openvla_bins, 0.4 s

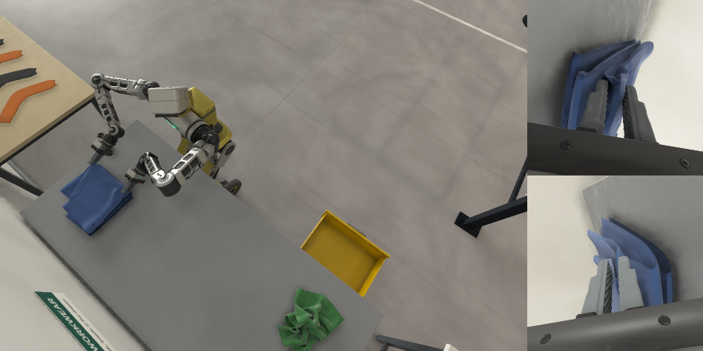R -907 -68 1472, -60 80 -1, 17 14 98, 9. L -706 82 1416, -60 80 -1, -17 -14 -98, 18. Base. Camera 2217, 6 -42 -91

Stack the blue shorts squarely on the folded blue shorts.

129 126 129 128 128 128 65 130 127 129 128 128 128 64 128 128 128
